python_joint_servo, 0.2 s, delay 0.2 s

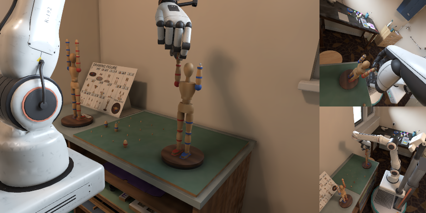R joints -1 11 86 -81 138 78, 507 -111 367, 0 -2 -100, -67 -74 2, 7, tips 24 46 154, 26 85 156, 9 64 90, -14 61 80, -32 59 72. Torso joints 461. Base. Camera -158 -517 435, 78 56 -29, 59 -81 4
arm.servo_j([-0.014, 0.196, 1.504, -1.413, 2.403, 1.366])
arm.gripper.move(0.007)
arm.move_thumb(0.024, 0.046, 0.154)
arm.move_index(0.026, 0.085, 0.156)
arm.move_middle(0.009, 0.064, 0.090)
arm.move_ring(-0.014, 0.061, 0.080)
arm.move_little(-0.032, 0.059, 0.072)
torso.move(0.461)
base.move(0.000, 0.000, 0.000)

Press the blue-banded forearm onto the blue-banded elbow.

arm.servo_j([-0.014, 0.196, 1.486, -1.436, 2.431, 1.336])
arm.gripper.move(0.012)
arm.move_thumb(0.024, 0.043, 0.154)
arm.move_index(0.025, 0.090, 0.156)
arm.move_middle(0.008, 0.062, 0.103)
arm.move_ring(-0.014, 0.058, 0.089)
arm.move_little(-0.030, 0.056, 0.080)
